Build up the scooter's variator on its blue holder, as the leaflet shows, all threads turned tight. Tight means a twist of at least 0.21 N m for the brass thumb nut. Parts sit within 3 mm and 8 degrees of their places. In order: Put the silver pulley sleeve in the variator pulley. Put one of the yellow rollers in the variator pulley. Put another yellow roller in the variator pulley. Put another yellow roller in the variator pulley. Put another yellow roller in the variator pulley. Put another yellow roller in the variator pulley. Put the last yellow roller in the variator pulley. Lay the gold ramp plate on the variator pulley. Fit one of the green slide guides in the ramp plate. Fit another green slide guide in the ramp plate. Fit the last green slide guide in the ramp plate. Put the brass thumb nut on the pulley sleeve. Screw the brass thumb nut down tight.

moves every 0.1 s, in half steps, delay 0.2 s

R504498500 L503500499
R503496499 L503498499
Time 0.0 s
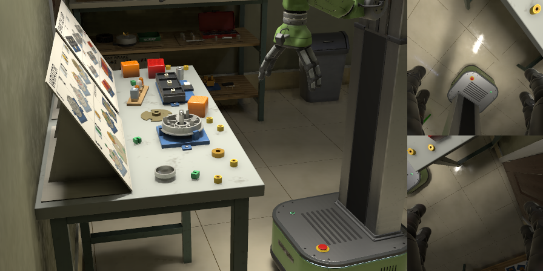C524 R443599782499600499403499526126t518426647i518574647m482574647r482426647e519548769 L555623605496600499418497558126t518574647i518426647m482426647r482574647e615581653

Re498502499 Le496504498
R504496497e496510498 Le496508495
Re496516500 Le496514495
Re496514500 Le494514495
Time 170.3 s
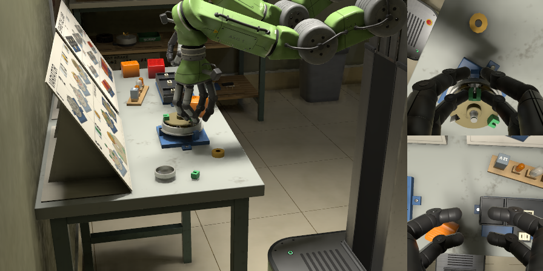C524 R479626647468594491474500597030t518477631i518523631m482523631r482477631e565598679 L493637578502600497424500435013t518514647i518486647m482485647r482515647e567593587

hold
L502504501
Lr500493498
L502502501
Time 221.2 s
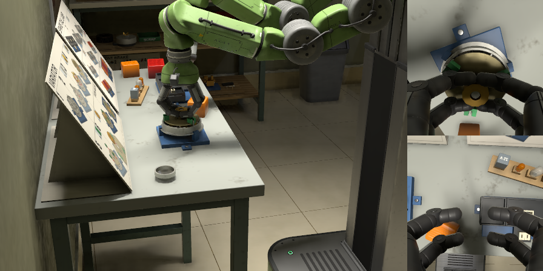C524 R479625647467594491474500597030t518477631i518523631m482523631r482477631e565598679 L484642589500600500403500524000t518508629i518493630m482492629r482509628e560593590

L501496503502574501500
L501496503502574501500
L501496503500574500500
L501496503500574500500
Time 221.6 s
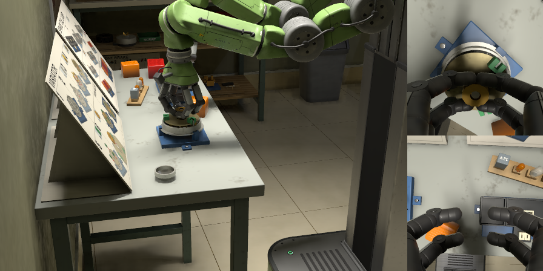C524 R479625647467594491474500597030t518477631i518523631m482523631r482477631e565598679 L484642589500600500428500570000t518508629i518493630m482492629r482509628e560592590

L501496503500574500500
L501496503500574500500
L503496503500574500500
L503496503500574500500
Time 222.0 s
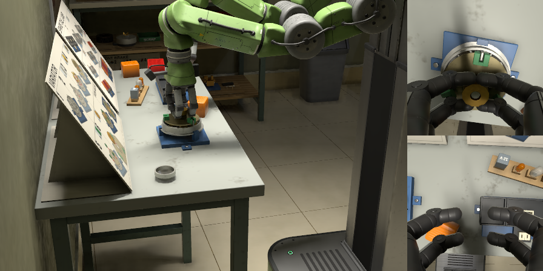C524 R479625647467594491474500597030t518477631i518523631m482523631r482477631e565598679 L484642589500600500473500596000t518508629i518493630m482492629r482509629e560590590

L503496503500574500500
L504496501500570500500
L504496501500550500500
Li500521485r500481487
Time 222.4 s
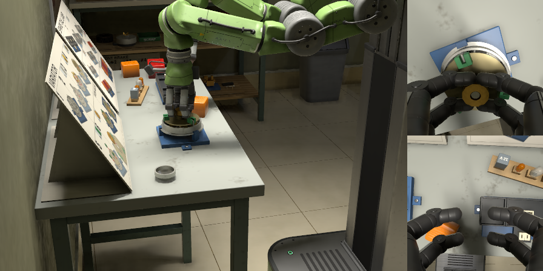C524 R479626647468594491474500597030t518477631i518523631m482523631r482477631e565598679 L484642589500600500526500597000t518508629i518493630m482492629r482509629e561588590

Lt500491495i500516490m500515491r500486492
Lt500490494i500518488m500517489r500484490
Lt500488492i500521486m500519487r500481488
Lt500486490i500523483m500521484r500479485
Lt500488492i500520486m500519487r500482488
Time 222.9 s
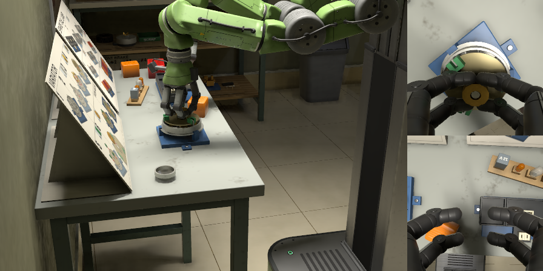C524 R479626647468594491474500597030t518477631i518523631m482523631r482477631e565598679 L484642589500600500546500589000t519508629i518493630m482492629r482509629e561587590

Lt500495497i500509495m500509496r500492496
Lt500501500i500500501m500500501r500500501
Lt500502500i500499500m500499500r500501500
Lt500502499i500499499m500499499r500501499
Lt500502500i500499499m500499499r500502499
Lt500504500i500496499m500497499r500504499
Lt500511502i500488499m500490500r500511500
